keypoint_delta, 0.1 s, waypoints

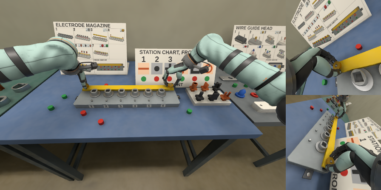R 142 284 411, 0 100 0, -95 0 31, 23, tips 13 21 105, 18 57 106, 4 57 106. L -269 284 397, 0 100 0, 45 0 -89, 22, tips 12 -22 105, 18 -57 106, 4 -55 106. Base. Head -3 18. Camera 340, 1 65 76, 100 -2 0

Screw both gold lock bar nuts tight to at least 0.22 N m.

R500500501482500504514499494t502521492i499489496m500497497 L501501500494500513507500487t502489496i499508497m500499498 B500500500 E500501
